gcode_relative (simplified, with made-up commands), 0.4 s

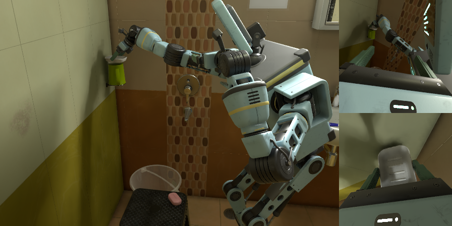R 658 -670 1120, 58 -38 -72, -54 -84 1, 90. L 368 110 1272, -2 -100 -7, -99 1 11, 110. Camera 749 1059 1480, -22 -89 -39, -97 24 -1

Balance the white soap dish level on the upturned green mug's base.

T1 G91 G1 X-0.2 Y-2.5 Z-12.5 A0.0 B0.0 C0.0 S87.2
T2 G91 G1 X0.0 Y-0.2 Z0.0
